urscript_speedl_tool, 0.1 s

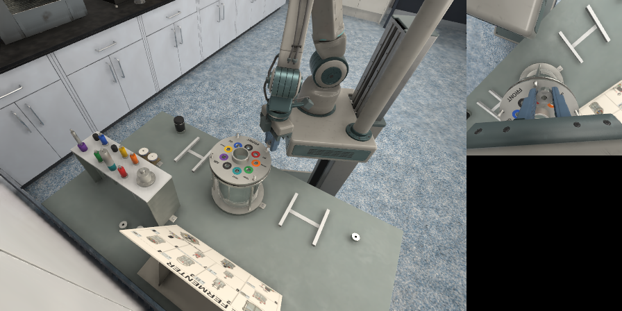R 137 561 516, 0 100 0, 36 0 -93, 26. Base. Camera 840, 2 77 64, 100 -3 0

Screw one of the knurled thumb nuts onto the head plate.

speedl(in_tool([0.015, -0.038, 0.071, 0.00, -0.01, -0.30]), a=5)
rq_move(255)
set_base([0.000, 0.000, 0.00])
